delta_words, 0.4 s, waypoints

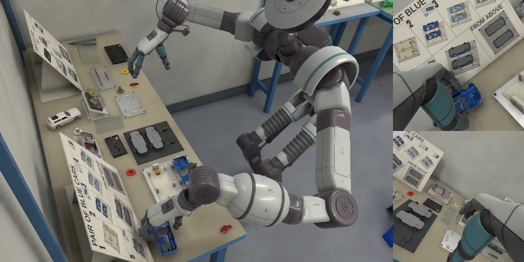R -144 758 1117, 0 100 0, -90 0 -44, 119, tips 21 -14 152, 30 130 154, 6 130 155. L -56 962 526, 0 100 0, 95 0 32, 67, tips 22 -14 153, 34 -101 155, 9 -102 155. Base. Camera 998, 4 70 71, 100 -5 0

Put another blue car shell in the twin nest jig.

R right 0 L right 0 close 19t500489500i500510500m500511500 B500500500
